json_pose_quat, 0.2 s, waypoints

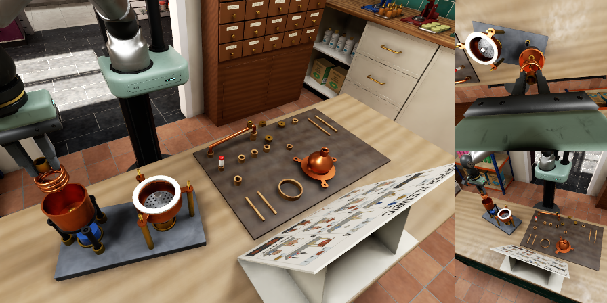R 648 -289 267, 0 0 -100, 0 -100 0, 22. Base. Camera 1053 -181 588, -61 39 -69, 51 86 4
{"arm": {"position": [0.648, -0.289, 0.267], "rotation": [0.001, 1.000, -0.001, -0.002], "gripper": 0.022}, "base": [0.000, 0.000, 0.000]}

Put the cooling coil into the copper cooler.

{"arm": {"position": [0.648, -0.291, 0.260], "rotation": [0.003, 1.000, 0.000, -0.002], "gripper": 0.000}}
